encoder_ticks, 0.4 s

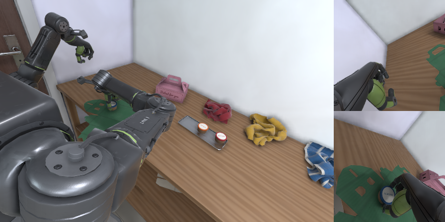R joints 72 -4 -88 78 -141 71 -115, 496 163 23, 0 0 -100, 93 38 -1, 27, tips 15 17 124, 15 74 125, 6 45 62, -10 43 56, -22 42 51. L joints 46 33 -3 96 26 -103 13, 559 383 172, 2 1 -100, -98 -21 -2, 18, tips 17 -24 106, 17 -70 108, 6 -44 75, -10 -40 66, -21 -39 59. Torso joints 369. Base. Camera -2 -341 540, 73 30 -61, 46 -88 12
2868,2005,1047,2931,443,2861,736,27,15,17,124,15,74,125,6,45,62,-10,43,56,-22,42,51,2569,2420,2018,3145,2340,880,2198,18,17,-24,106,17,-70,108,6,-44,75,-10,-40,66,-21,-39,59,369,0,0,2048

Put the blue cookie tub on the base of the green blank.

2863,2006,1043,2930,438,2855,740,32,15,13,124,15,79,126,6,44,63,-10,43,56,-22,42,51,2569,2420,2018,3144,2341,880,2198,18,17,-24,106,17,-70,108,7,-44,75,-9,-40,66,-21,-39,60,369,0,0,2048
